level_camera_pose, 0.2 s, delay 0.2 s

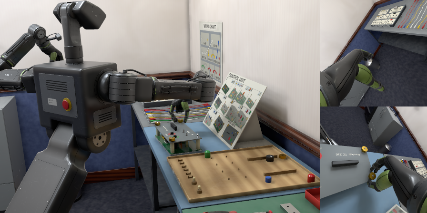R 72 497 1675, 0 100 -1, -90 0 44, 33, tips 15 22 124, 24 71 125, 7 71 125, -10 40 66, -22 39 59. L -535 258 1852, 0 100 -1, -31 -1 -95, 96, tips 15 12 123, 21 -106 124, 4 -106 125, -13 -107 122, -28 -104 102. Base. Camera 579, -1 25 97, 100 5 0
R518624669500600499410500544033t500500500i500500500m500500500r500500500l500500500 L366565713500600499469499405096t500500500i500500500m500500500r500500500l500500500 B500500500

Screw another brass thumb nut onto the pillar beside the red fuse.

R518624669500600500404500529033t500501500l500500499
